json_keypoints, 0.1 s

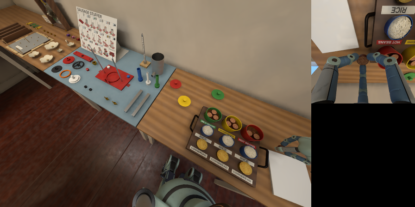R 358 -235 107, 14 0 -99, 50 86 7, 25, tips 0 -21 146, 17 9 146, -19 10 146. Base. Camera 33 243 613, 42 24 -88, 50 -87 0
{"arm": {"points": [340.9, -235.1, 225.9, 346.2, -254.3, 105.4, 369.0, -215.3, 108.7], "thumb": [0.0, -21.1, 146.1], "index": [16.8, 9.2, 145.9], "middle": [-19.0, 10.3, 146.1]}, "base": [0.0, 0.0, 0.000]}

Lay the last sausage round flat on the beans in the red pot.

{"arm": {"points": [364.8, -191.7, 225.2, 378.6, -204.1, 105.7, 393.7, -178.2, 108.6], "thumb": [0.0, -16.0, 144.1], "index": [9.8, 5.2, 142.9], "middle": [-12.0, 6.3, 143.1]}, "base": [-0.1, -0.1, 0.000]}
